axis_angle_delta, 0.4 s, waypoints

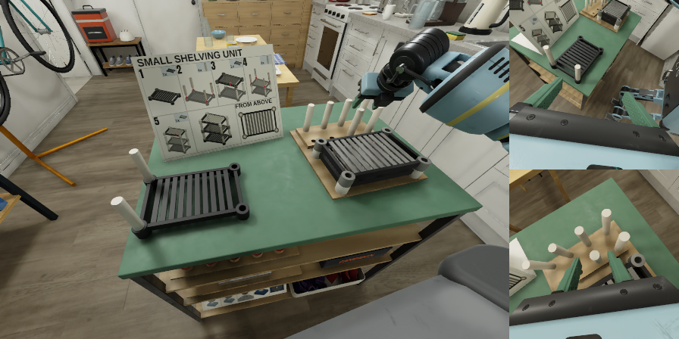R 643 -508 148, 54 -24 -80, -41 -91 0, 49. L 399 274 269, 22 -72 -66, -96 -29 -1, 110. Base. Head -17 46. Camera 214 -24 437, 66 -20 -72, -29 -96 0

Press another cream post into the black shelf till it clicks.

right position: 2.1 -0.9 -5.5; rotation: -0.15 -0.19 -0.97 0.6; gripper: 4.4
left position: 0.0 0.0 0.0
base: 0.0 0.0 0.0
